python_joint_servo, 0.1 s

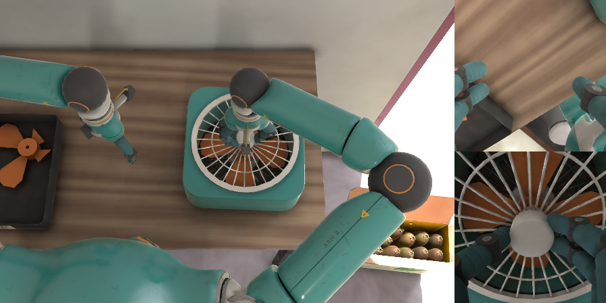R joints -46 141 80 112 -72 78 146, 439 -197 127, 0 -1 -100, -10 99 -1, 31, tips 0 -25 145, 12 23 146, -12 25 146. L joints 120 56 -62 123 -71 98 -30, 370 70 190, -1 0 -100, -59 -80 0, 80, tips 0 49 146, 12 -48 146, -12 -48 147. Torso joints 380. Base. Camera 22 -200 1156, 35 4 -94, 12 -99 0
right.servo_j([-0.799, 2.466, 1.400, 1.948, -1.248, 1.367, 2.553])
right.gripper.move(0.031)
right.move_thumb(0.000, -0.025, 0.145)
right.move_index(0.012, 0.023, 0.146)
right.move_middle(-0.012, 0.025, 0.146)
left.servo_j([2.089, 0.975, -1.081, 2.142, -1.241, 1.715, -0.526])
left.gripper.move(0.080)
left.move_thumb(0.000, 0.049, 0.146)
left.move_index(0.012, -0.048, 0.146)
left.move_middle(-0.012, -0.048, 0.147)
torso.move(0.380)
base.move(0.000, 0.000, 0.000)

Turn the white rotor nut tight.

right.servo_j([-0.806, 2.467, 1.395, 1.952, -1.257, 1.356, 2.556])
right.gripper.move(0.017)
right.move_thumb(0.000, 0.007, 0.131)
right.move_index(0.012, -0.003, 0.135)
right.move_middle(-0.012, -0.004, 0.133)
left.move_middle(-0.012, -0.047, 0.147)
